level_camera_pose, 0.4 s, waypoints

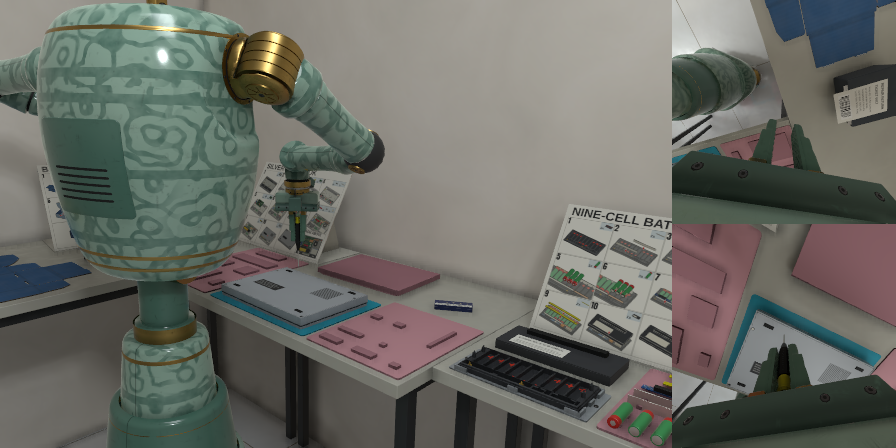R -98 372 1468, 1 100 1, 99 -1 -11, 14. L -584 307 1503, 0 100 1, -25 -1 97, 22. Base. Camera 506, 0 22 97, 100 -1 0
R476593617501600501599499489014 L354577626500600501475499597022 B500500500

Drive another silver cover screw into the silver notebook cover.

R498593607501600501570500429000 L354577626500600500475500597022
